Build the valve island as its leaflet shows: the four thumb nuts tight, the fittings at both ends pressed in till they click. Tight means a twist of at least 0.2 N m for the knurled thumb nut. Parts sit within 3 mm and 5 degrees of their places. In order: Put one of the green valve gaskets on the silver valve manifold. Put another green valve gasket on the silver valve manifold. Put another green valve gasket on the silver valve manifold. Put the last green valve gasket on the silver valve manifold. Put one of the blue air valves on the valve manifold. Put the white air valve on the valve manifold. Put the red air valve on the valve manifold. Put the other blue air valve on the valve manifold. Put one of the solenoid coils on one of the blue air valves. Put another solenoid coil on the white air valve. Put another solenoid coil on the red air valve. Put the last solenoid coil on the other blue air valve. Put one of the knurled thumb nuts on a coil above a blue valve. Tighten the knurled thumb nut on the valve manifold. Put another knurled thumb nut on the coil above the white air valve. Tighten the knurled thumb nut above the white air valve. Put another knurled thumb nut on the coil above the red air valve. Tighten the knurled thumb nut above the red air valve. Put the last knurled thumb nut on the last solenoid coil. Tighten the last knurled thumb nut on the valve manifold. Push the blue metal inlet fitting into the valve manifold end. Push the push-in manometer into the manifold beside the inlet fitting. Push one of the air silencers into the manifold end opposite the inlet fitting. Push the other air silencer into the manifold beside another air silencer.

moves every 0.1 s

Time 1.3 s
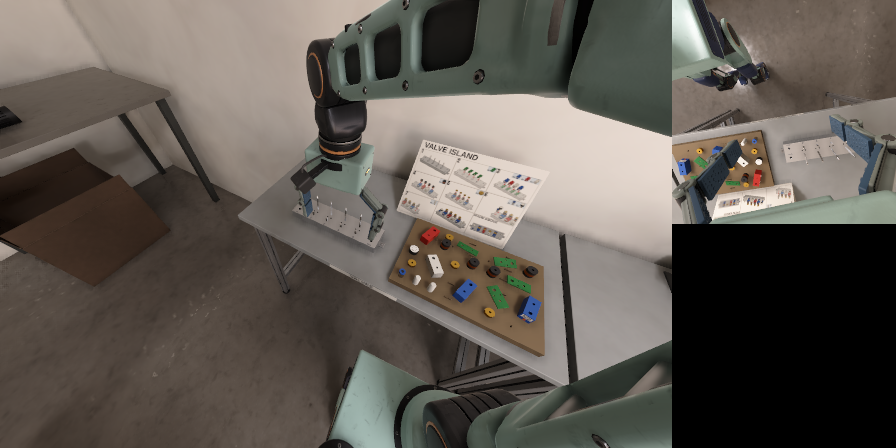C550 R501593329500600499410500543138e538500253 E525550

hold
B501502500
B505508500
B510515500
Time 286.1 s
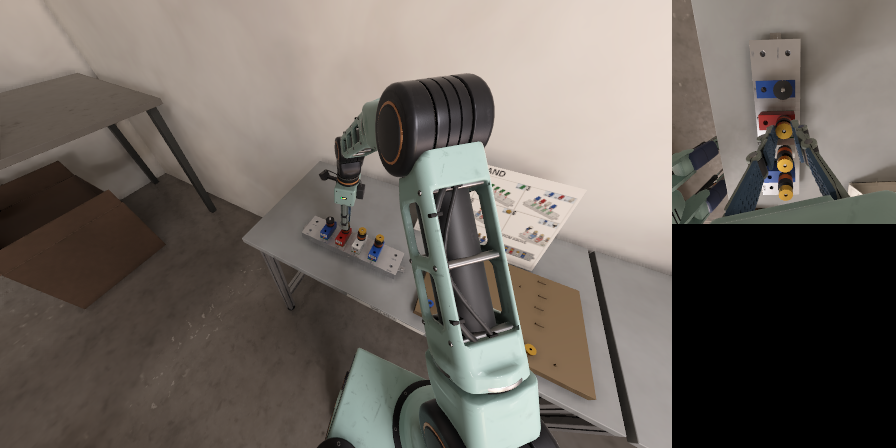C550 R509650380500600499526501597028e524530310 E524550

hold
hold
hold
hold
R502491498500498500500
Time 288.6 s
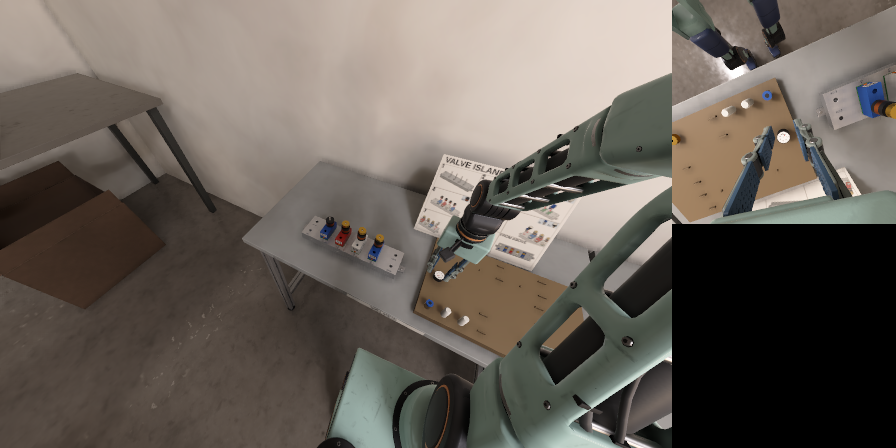C550 R576644327499600501417499556036e558506274 E524550

R535500473499481499500
R535500473499481499500
R535500472499481499500
R536500472500481499500
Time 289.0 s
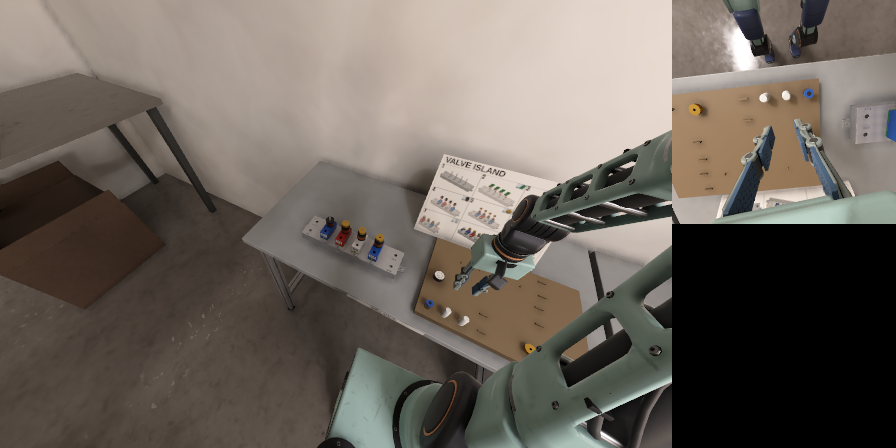C550 R591644315500600500405499530036e562505268 E524550

R535500472500481500500
R534500473499482500500
R535500473499482499500
R536501472499481499500
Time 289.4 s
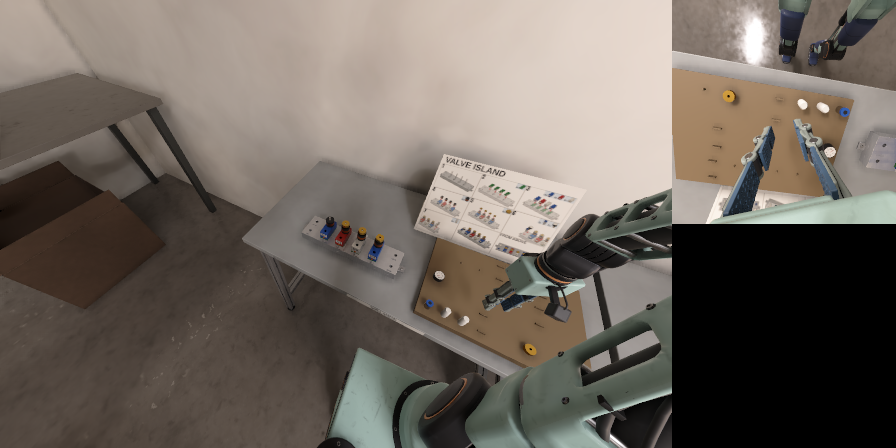C550 R606644303499600501400499503036e568505263 E524550

R537504470499481499500
R538509470499483499500
R538515470500485500500
R532520475500490500500e530513492
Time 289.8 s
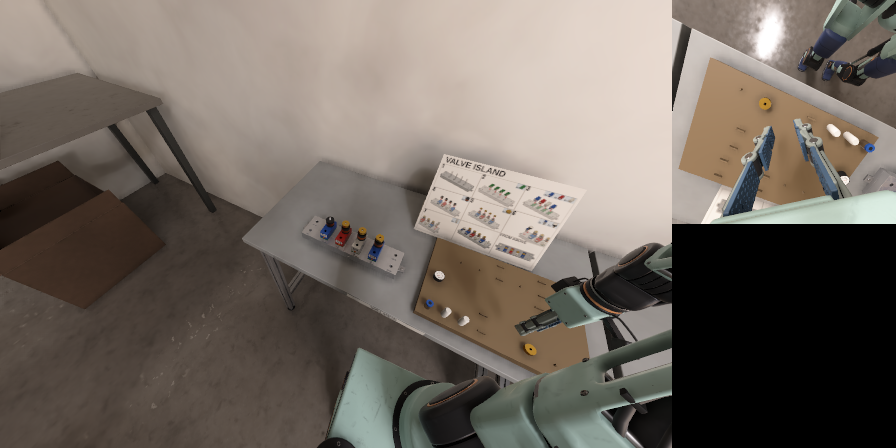C550 R622648290499600500403499477036e578508260 E524550

R525522480500494499500e527513495
R516519487e520510499
R510512493e512507501
R504506497e505504501
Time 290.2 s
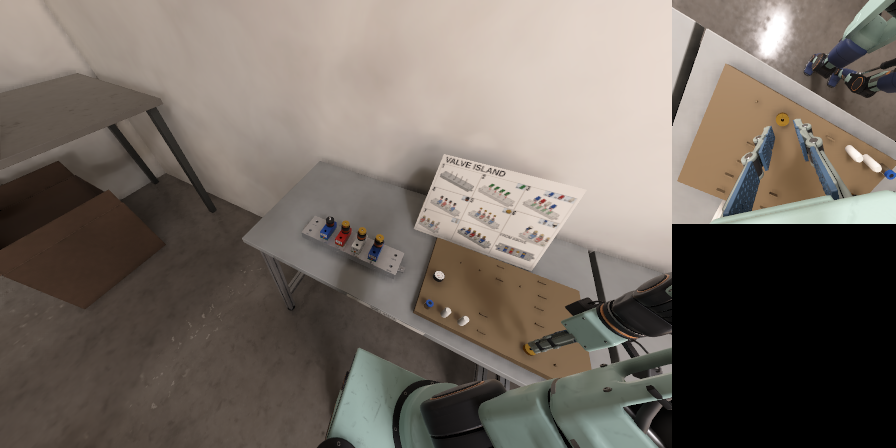C550 R630655284499600501404499472036e588513258 E524550

R501502499
hold
hold
hold
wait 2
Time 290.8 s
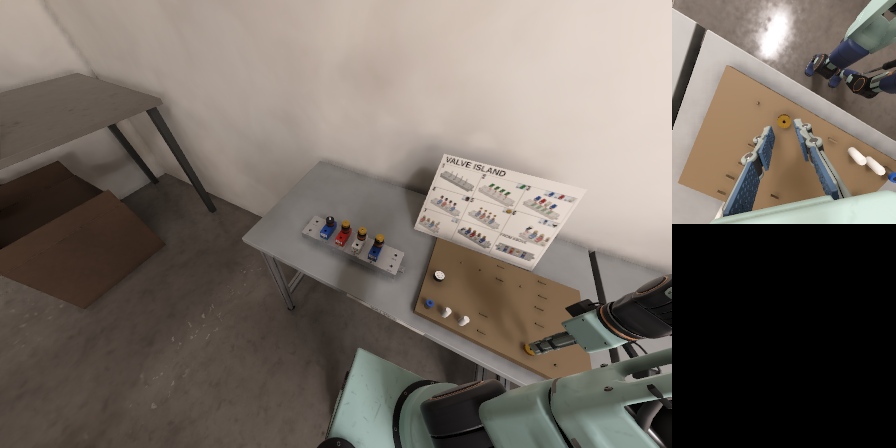C550 R630656284499600500404499472036e588513258 E524550

R500508500
R500516500
R500521500499500500500
R500521501
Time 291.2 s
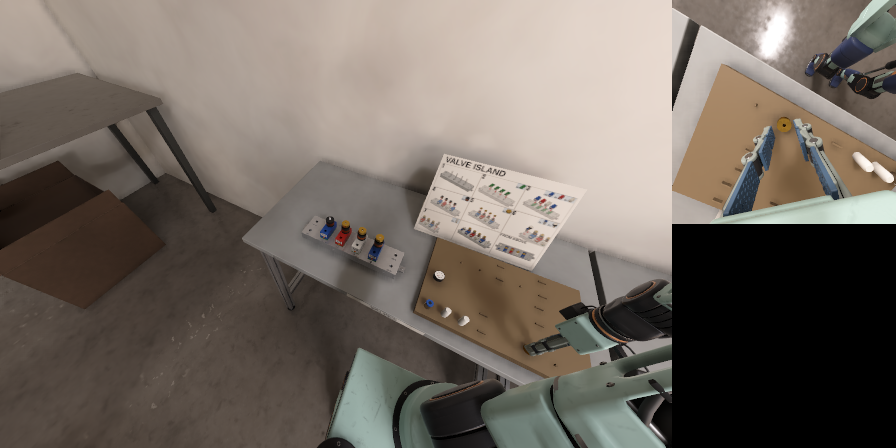C550 R630661284499600500404499472036e592516260 E524550

R500519500
R500514500
R500507500
hold
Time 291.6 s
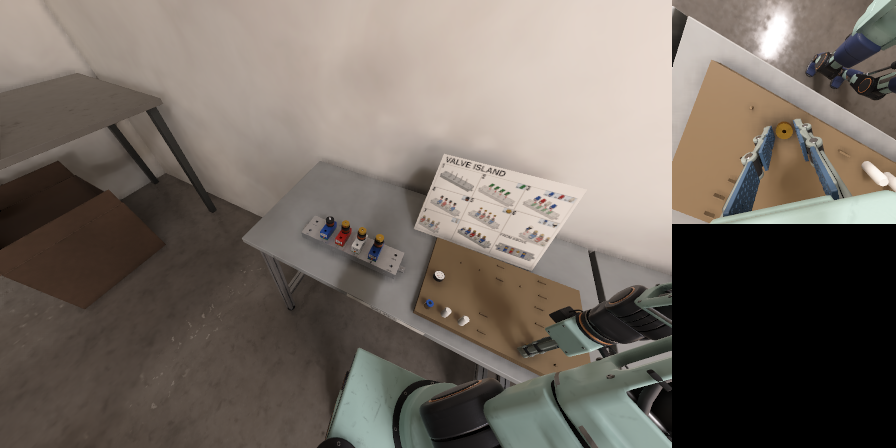C550 R630668284499600499404499472036e596520263 E524550

hold
R500500500500500500481
hold
hold
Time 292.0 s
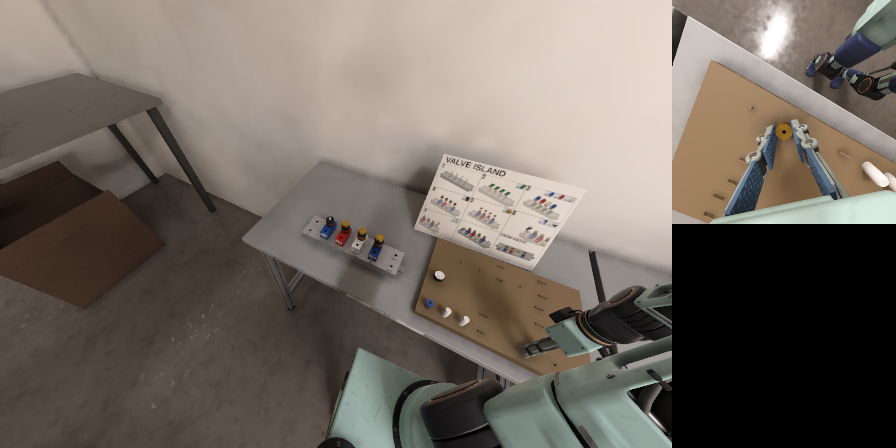C550 R630668284499600499404499472027e596520263 E524550

hold
hold
hold
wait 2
R500490500
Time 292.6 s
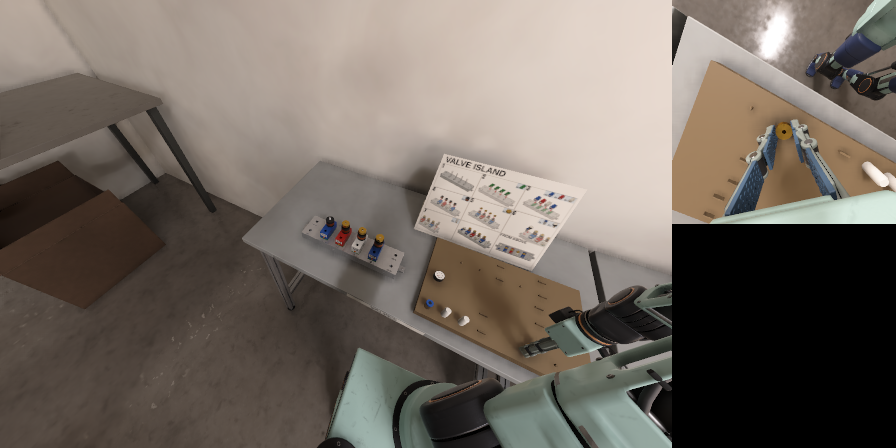C550 R630667284499600499404499472026e596520263 E524550

R500478500
R497464502
R493456505500499500500
R483456512500497500500
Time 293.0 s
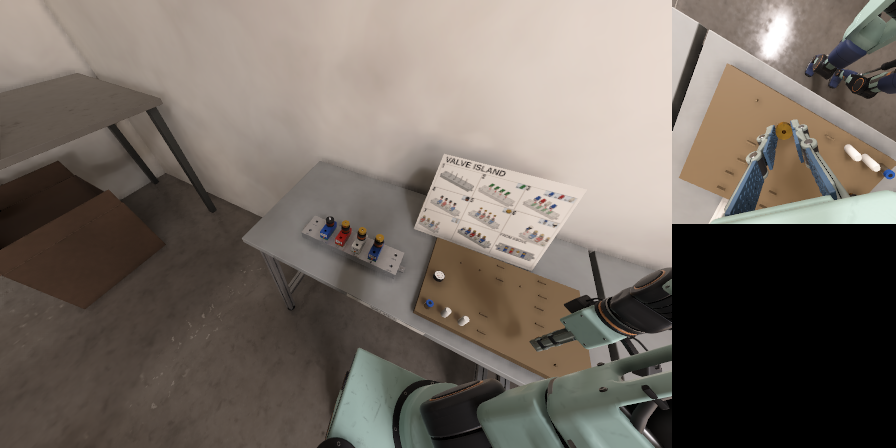C550 R628651286500600500404500471026e585512259 E524550

R473464521500495501500
R464477528500494501500
R459489531500493501500
R458496532500493501500
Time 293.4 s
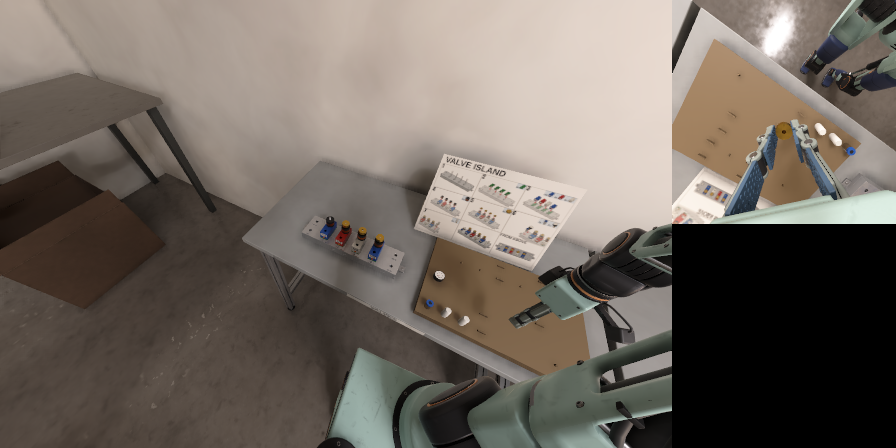C550 R613643297500600499407500462026e572506259 E524550

R458499533500493501500
R456500534500493500500
R457500534501493500500
R458500532501493501500
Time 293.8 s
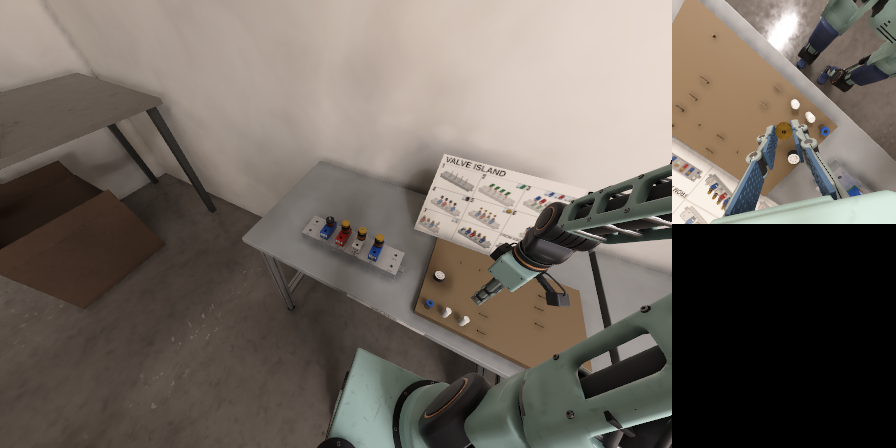C550 R594642312501600499412500453026e565504263 E524550

R457500532500493501500
R457500533500493501500
R458500533501493501500
R458500532501493501500
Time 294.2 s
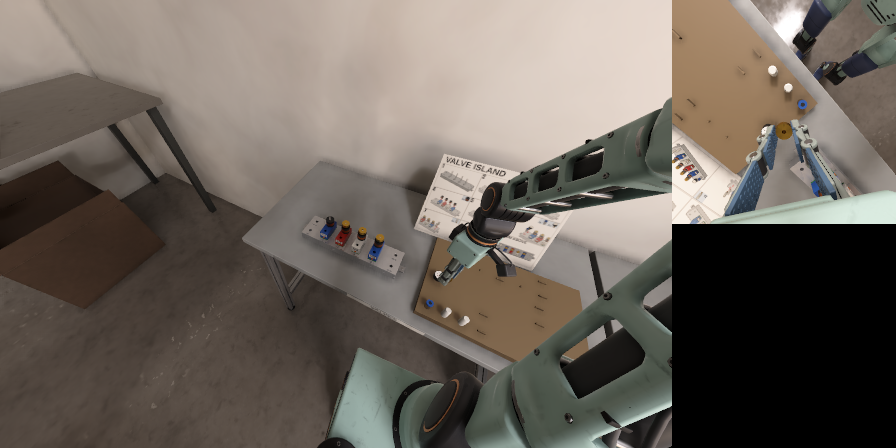C550 R578642324500600499417500445026e562505270 E524550

R456500533501493500500
R457500532500493500500
R456500533500493501500
R458500533501493501500
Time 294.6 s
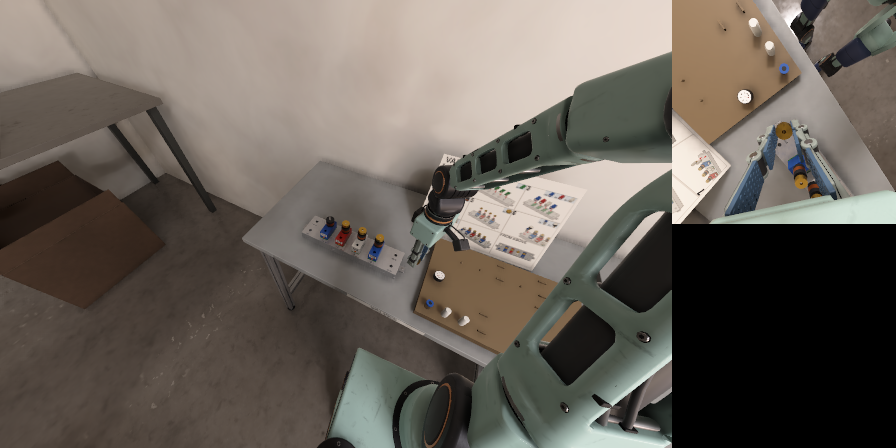C550 R557642340500600499424499435026e559508279 E524550

R457500533501493501500
R457500533500493500500
R458500532500493500500
R458500532501493500500
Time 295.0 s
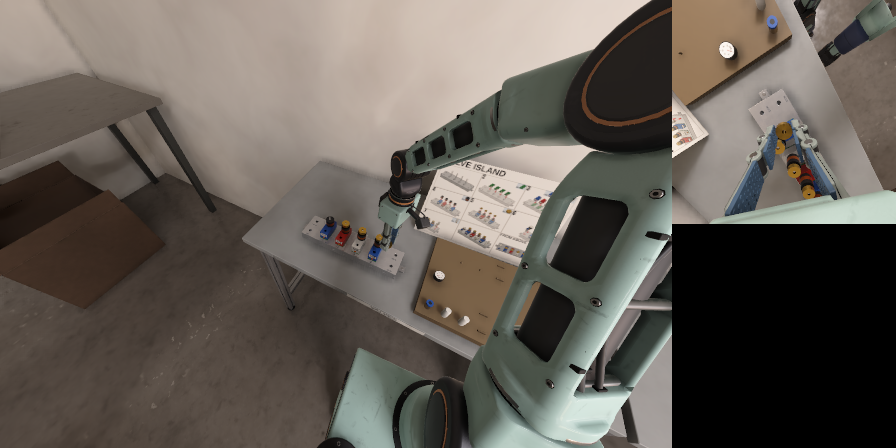C550 R538642354501600498431499427026e555513290 E524550

R457499532501493501500
R457499533501493501500
R457500533501492500500
R458500532501493500500
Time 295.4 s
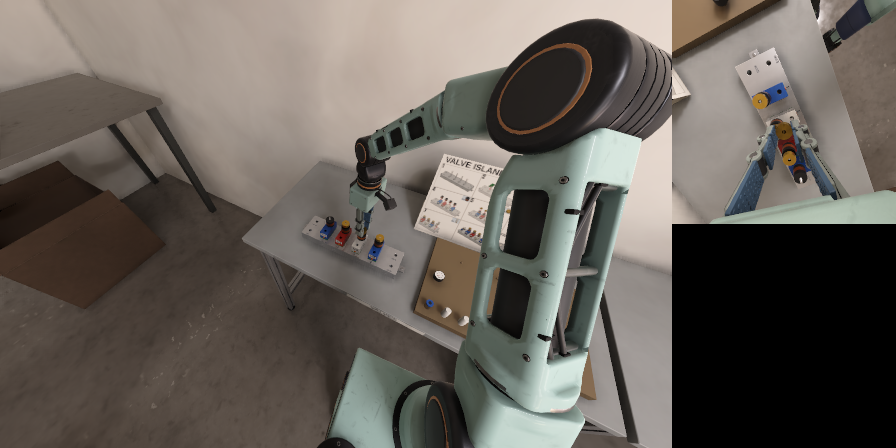C550 R520642368501600499440499420026e549520302 E524550

R457500533501493500500
R457500533501493501500
R458500531501493501500
R463500528501494500500
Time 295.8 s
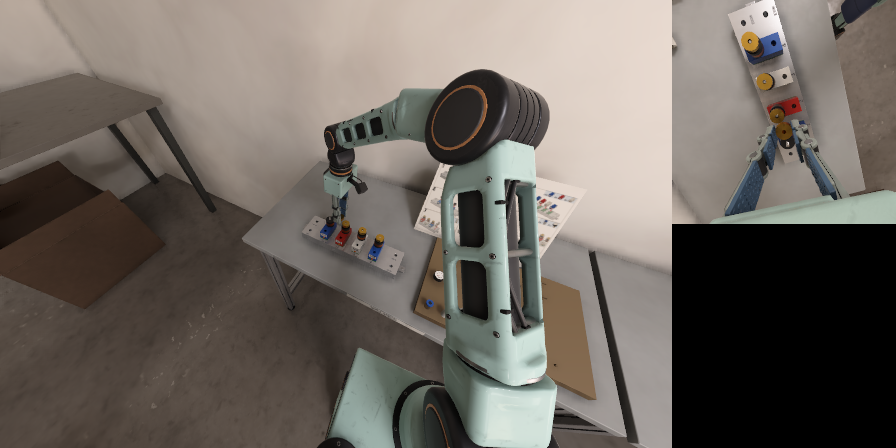C550 R501642382501600499449499414026e540531313 E524550

R470503523501495500500
R482507514501497501500
R492508507
R498506502
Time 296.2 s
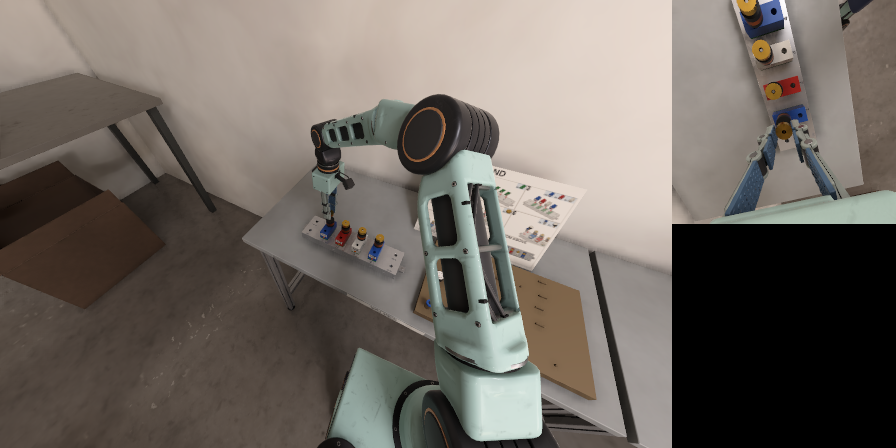C550 R494645387501600499452499412026e535539319 E524550

hold
hold
hold
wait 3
R500503501
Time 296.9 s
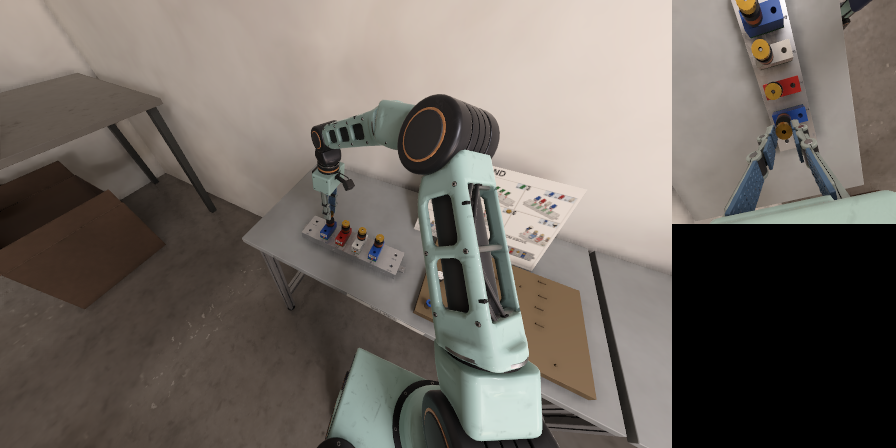C550 R494645387500600499452500412026e535539319 E524550

R500507501
R500508500e502505504
R500507499
hold
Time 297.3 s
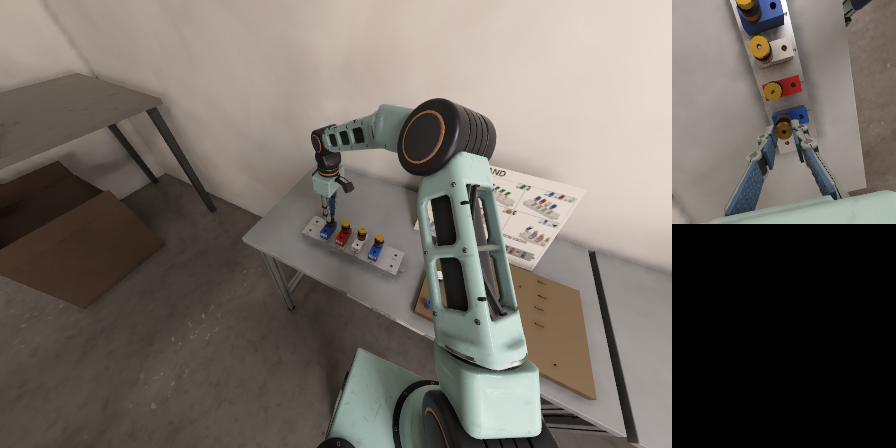C550 R494648387500600499452500412026e535540320 E524550

R500501500500499500500
hold
hold
R500502500
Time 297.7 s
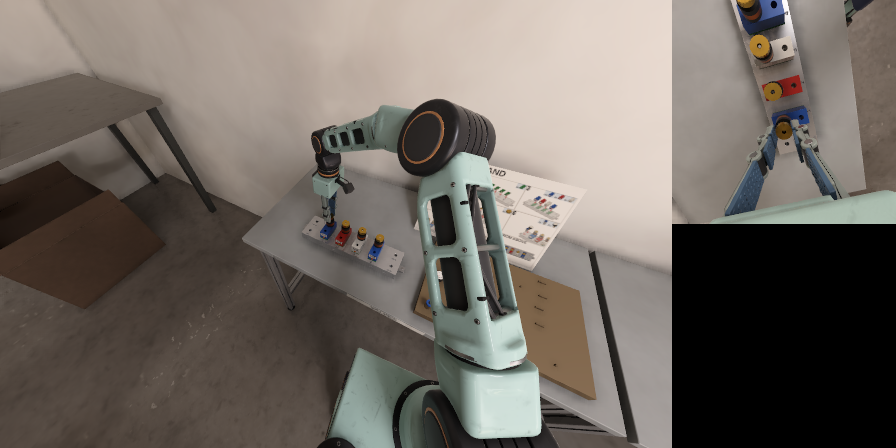C550 R494649387500600499452499412026e535540320 E524550

R500504501500504500500
R500504500500522500500
R500502500500541500500
R500502500500551499500
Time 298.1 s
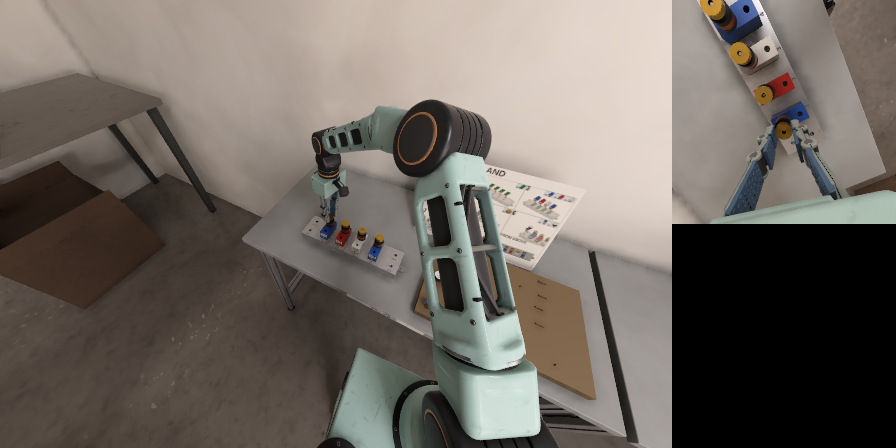C550 R494650388500600499434500425026e533540320 E524550

R500502500500552499500
R500502500500552500500
R500502500500552500500
R500502500500552499500
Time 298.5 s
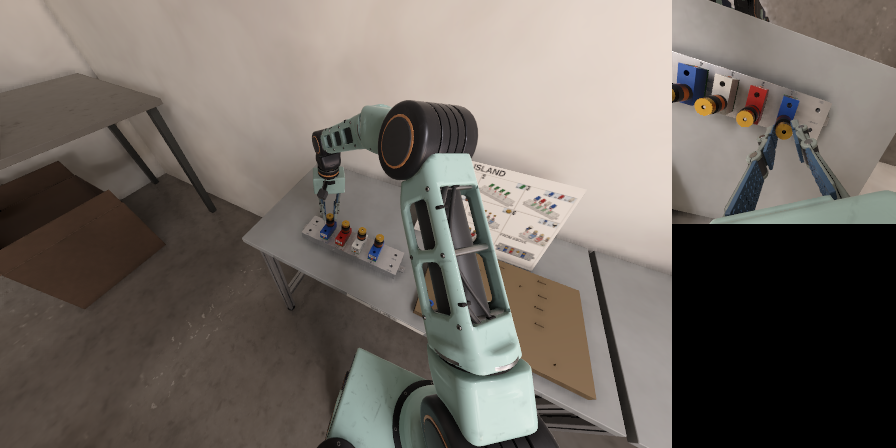C550 R494650388500600499400500502026e527539318 E524550

R500502500500552499500
R500502500500552499500
R500502500501552499500
R500502500501553499500
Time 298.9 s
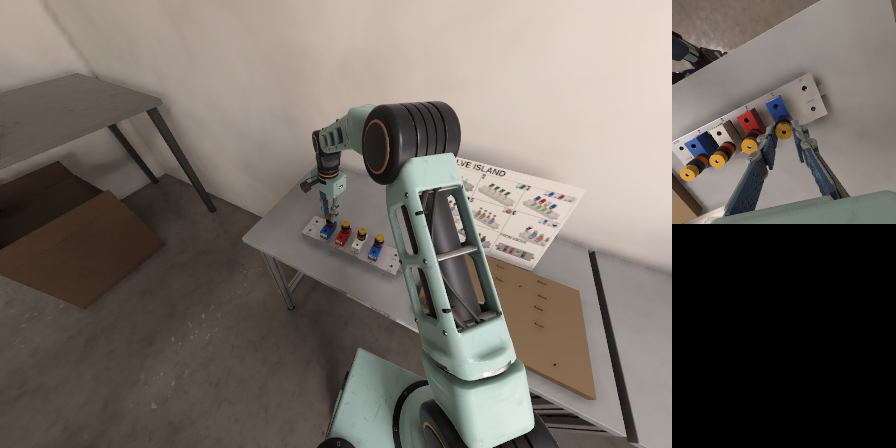C550 R494650388500600499423501563026e521538316 E524550

R500502500500553500500
R501502500500553500500
R500502500500553500500
R500502499500552499500
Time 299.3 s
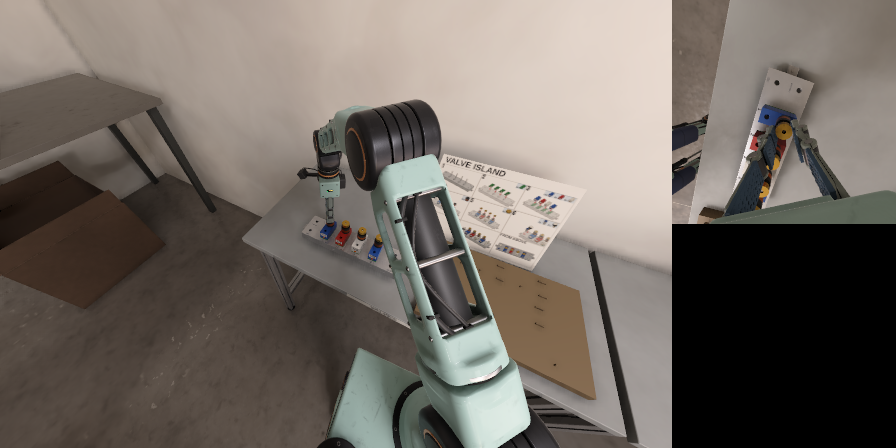C550 R494650388500600499500501600026e515538314 E524550

R500502499500553499500
R500502499500553499500
R500502499500550499500e489502497
R500502499500540499500
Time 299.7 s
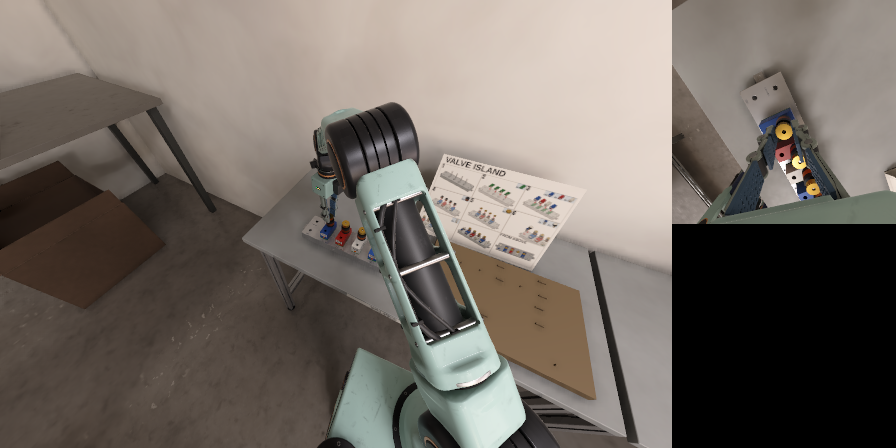C550 R494650388500600499569500572026e510539312 E524550

R500502499500525500515
R500502499500505500508
R500502499500486499500
R500500500500466499500
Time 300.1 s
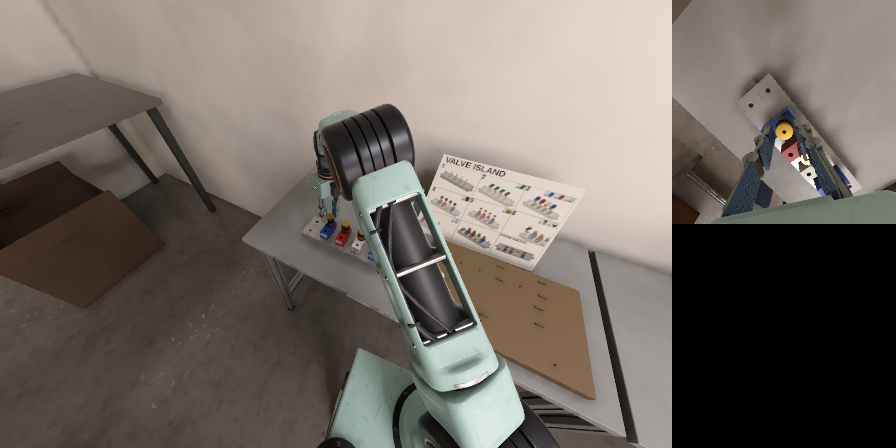C550 R494650387501600499577500564034e509539312 E524550

R500499500500452500500
R501499501500447501500
R500500500499445500500
R500500500499445500500
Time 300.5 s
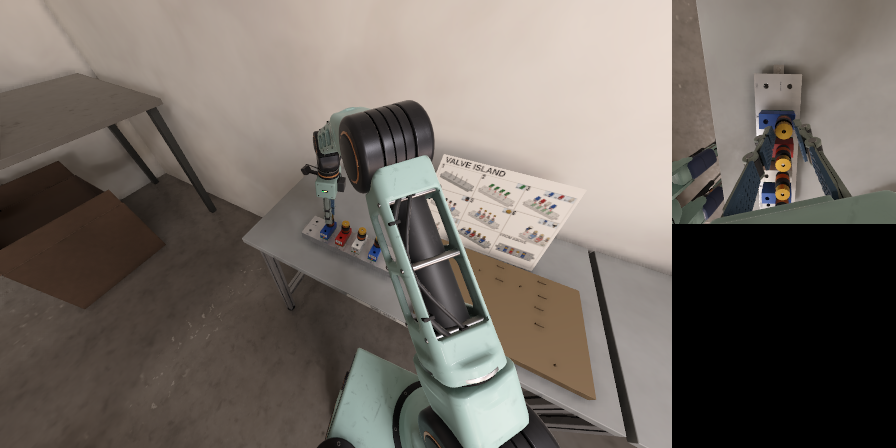C550 R494650387501600499511501599034e514538313 E524550

R500500500500445500500
R501500500500446501500
R500500500499445500500
R500500501499445500500
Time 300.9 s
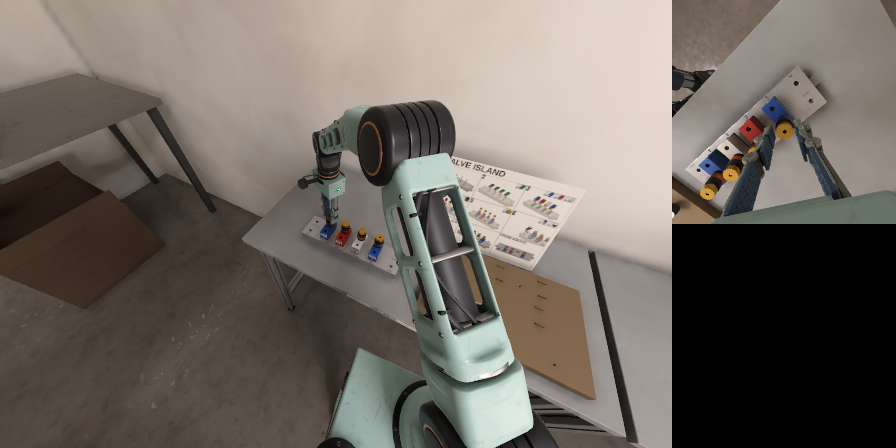C550 R495650387501600499442501582034e521538316 E524550

R500500500500445501500
R500500500500445501500
R500500500500446500500
R500501500500445500500
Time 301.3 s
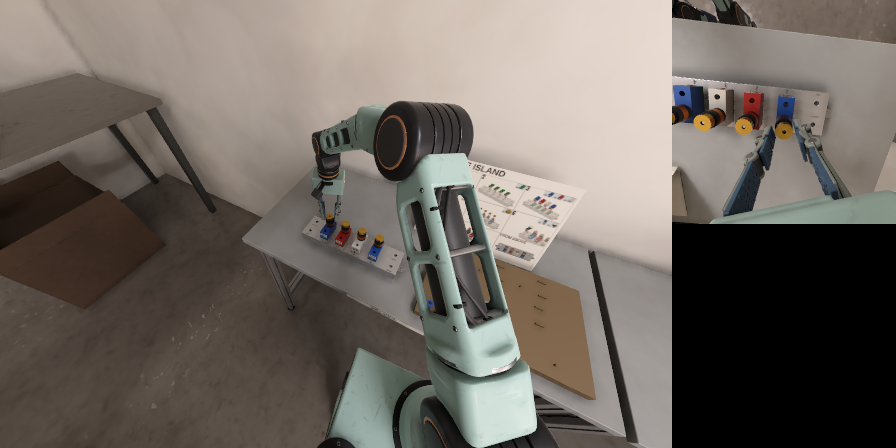C550 R494650388501600500400501502034e527539317 E524550

R500500500499445500500
R500499500499445500500
R500500500500444500500
R500501500500445500500
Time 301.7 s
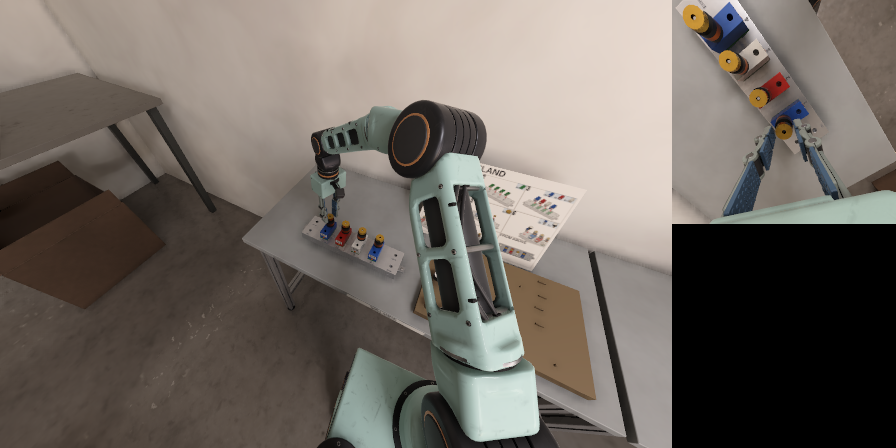C550 R494650387501600499431500428034e533540319 E524550

R500500500500445500500e516508507
R500500500500446500500
R501501500499446500500
R500500500499444500500
